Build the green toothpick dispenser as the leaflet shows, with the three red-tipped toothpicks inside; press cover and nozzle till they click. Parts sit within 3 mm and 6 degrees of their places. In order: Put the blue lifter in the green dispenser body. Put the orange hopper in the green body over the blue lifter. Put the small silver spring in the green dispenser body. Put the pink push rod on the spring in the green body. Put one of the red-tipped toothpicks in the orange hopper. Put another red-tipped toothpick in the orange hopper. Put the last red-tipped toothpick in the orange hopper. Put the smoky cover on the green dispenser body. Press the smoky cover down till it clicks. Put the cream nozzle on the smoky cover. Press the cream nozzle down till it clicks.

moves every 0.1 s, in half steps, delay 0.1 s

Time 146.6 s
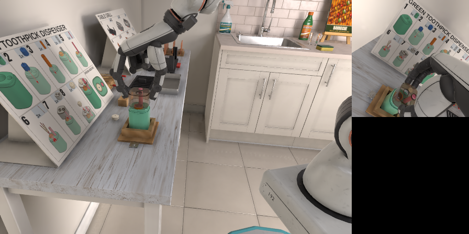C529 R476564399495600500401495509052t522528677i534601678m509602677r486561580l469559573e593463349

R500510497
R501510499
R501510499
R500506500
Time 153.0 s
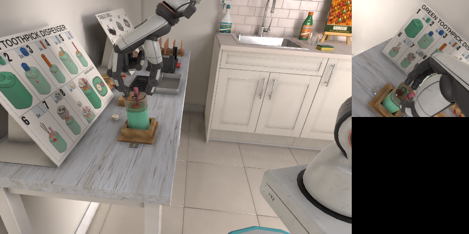C529 R476561399504600498401504490048t522536677i534607680m508605679r485557594l470555585e587464353

R501456499t499501500i500494500m501496500
R501448499i499488499m501491498
R499448501500498500500i499488499m500491498
R488454511500492500500
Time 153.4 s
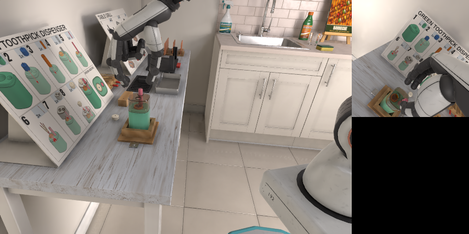C529 R476550399504600498401504489039t521537677i534598679m509598678r485557594l470555585e589464352

R476468519500484500500i500497499
R466496528499476501500m500499500
R457524536500470503500
R452544539501466504500
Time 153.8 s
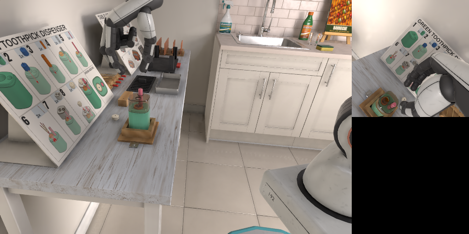C529 R469548405504600499404503473036t521537677i534595678m509596678r485557594l470555585e579466359

R449554539500464506500
R450564540498466504500
R453572540498468504500
R465580530501476504500
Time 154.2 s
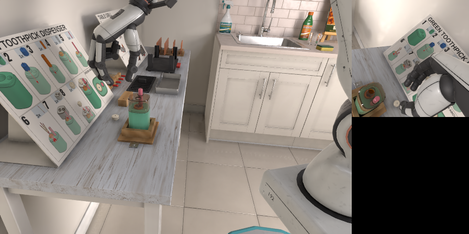C529 R456564415501600499416501446036t521537677i534595678m509595678r485557594l469555585e562475374

R476582519501484504500
R490566507500492503500
R499546501
R504524499
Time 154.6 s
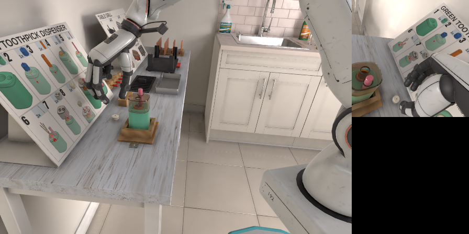C529 R454577417501600499419500442036t521537677i534595678m509595678r485557594l469555585e555481380

hold
R503498497501500501500
hold
R501500499
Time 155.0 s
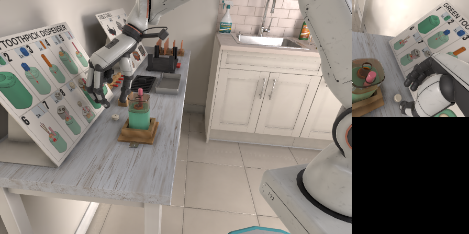C529 R454578417500600499419499442036t521537677i534595678m509595678r485557594l469555585e555481380

R504514496
R506532492
R505542493
R503542497
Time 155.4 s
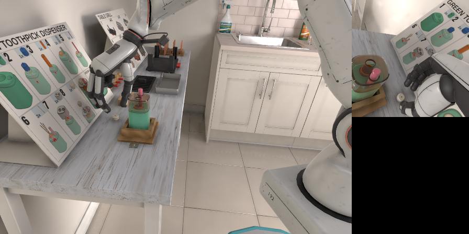C529 R454584416500600500419500442036t521537677i534595678m509595678r485557594l469555585e554482380

R503538497
R501528499
R501512499
R501502499
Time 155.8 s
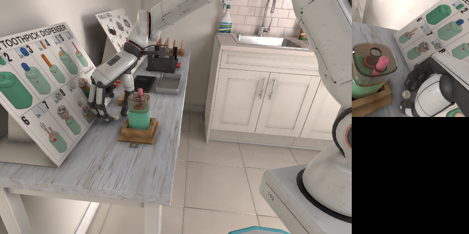C529 R454591416500600499419500442036t521537677i534595678m509595678r485557594l469555585e553483381

hold
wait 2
Rt500504499i500498500m500496499
Rt500506499i500496500m500494499
Rt500506500i500496500m500495500
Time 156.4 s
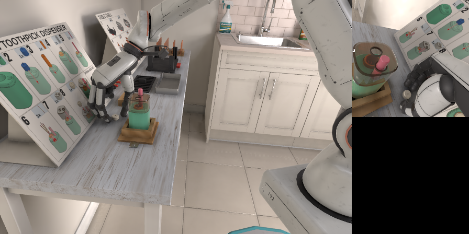C529 R454591416500600500419500442028t521542676i534592678m509591677r485557594l469555585e553483381

Ri500496500m500496500
Rt500503500i500496500m500496500
Rt500504500i500496500m500495500
Rt500505500i500495500m500496500
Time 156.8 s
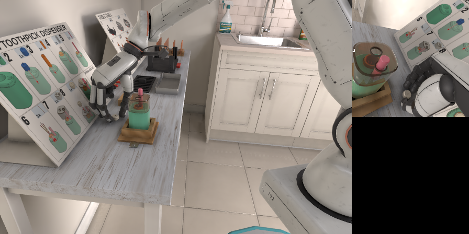C529 R454591416500600500419500442020t521545677i534588678m509586678r485557594l469555585e553483381

Rt500504500i500495500m500495500
Rt500500499i500495500m500499500
Rt500502499i499500500
Rt501507498i499499499m500499499r500501497l501500497
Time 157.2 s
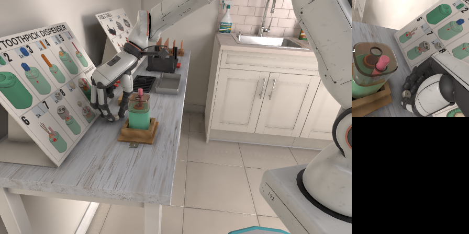C529 R454591416500600500419500442016t521546676i534584678m509584678r485557594l469555585e553483381

Rt501506499i500500499r501500496
Rt500504499r500500496l501501496
Rr500500496l501501497
Rl500501497
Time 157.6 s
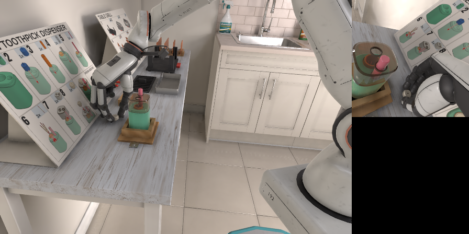C529 R454591416500600500419500442015t522548676i534585678m509584678r486557589l470556580e553483381

Rr500501497
hold
R501494499
R501480499
R503460497r500501499l501500499
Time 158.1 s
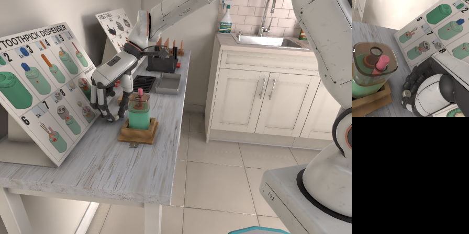C529 R454590416500600499419500442015t522548676i534585678m509584678r486558587l469557579e553483381

R507436496500504500500i499498499
R512416492500508500500
R518404487500514500500i499498500m500498499r500501499
R528400480500520500500t500504499l500501499
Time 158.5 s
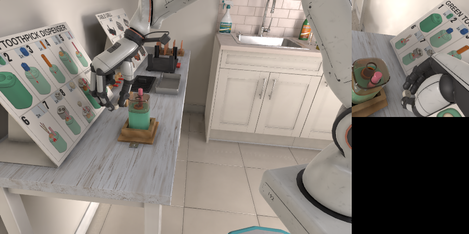C529 R456575415499600500416499445015t521548676i534585677m509584678r486559586l470557578e560477376

R535402473500526500500r499501498
R540406466500530500500
R546414458500530497500
R552420453499532499500
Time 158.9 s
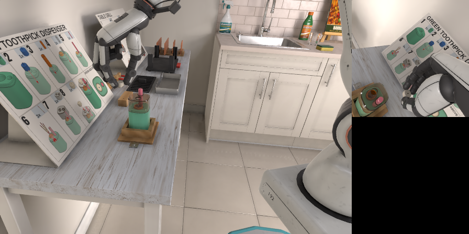C529 R465553408499600500406499466015t521548676i533585678m509584678r485559584l469558577e576467363

R552432453500530500500
R547450457500528500500
R536482465499522499500
R525514477500514497500
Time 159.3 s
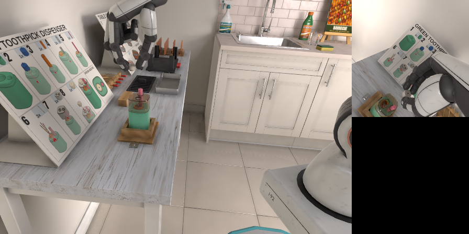C529 R475542398498600499401498487015t522548676i533585678m509584678r485559584l469558577e592463350

R512536489
R503540497
R500524500500500500500
hold
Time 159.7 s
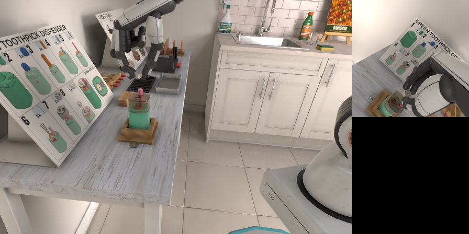C529 R476549397499600500401499490015t521548676i533585678m509584678r485559584l469558577e593463349

R501498499
hold
R500500500
R500506500
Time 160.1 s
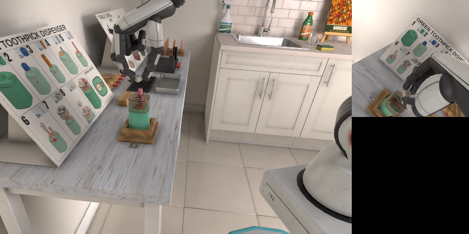C529 R476549397499600500401499490015t521548676i533585678m509584678r485559584l469558577e593463349

R500514500497500500500
R501520499
R503520500499500501500
R501518499499500501500
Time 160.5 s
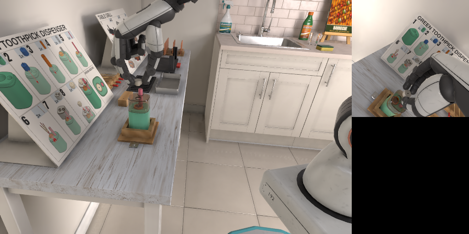C529 R476554397499600498401499490015t521548676i533585678m509584678r485559584l469558577e592463350

R500518500
R500518500499500501500
R503518500
R503516500
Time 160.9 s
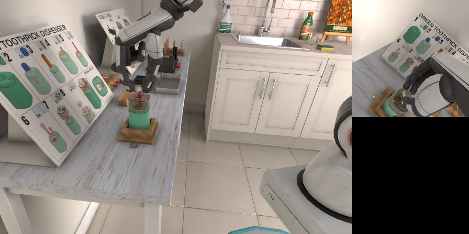C529 R476557397498600497401498490015t521548676i533585678m509584678r485559584l469558577e591464351

R500514500
R500512500
R501512499
hold
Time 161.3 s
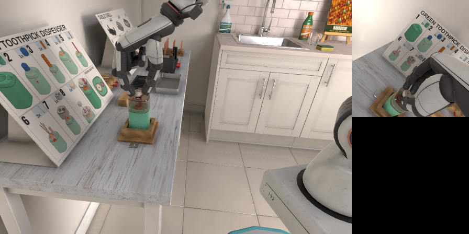C529 R476561397498600497401498490015t521548676i533585678m509584678r485559584l469558577e590464351

hold
hold
Rt500502500i500499500m500499500
Rt500499500i500499500m500499500
Ri500501500m500501500
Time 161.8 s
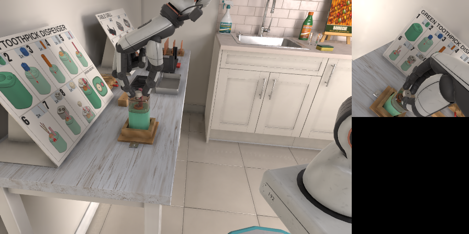C529 R476561397498600497401498490016t521548677i533585678m509584678r485559584l469558577e590464351

Rt500498500i500502500m500502500
Rt500498500i500503500m500503500
Rt500497500i500503500m500503500
Rt500495500i500506500m500507500r500500503l500499502
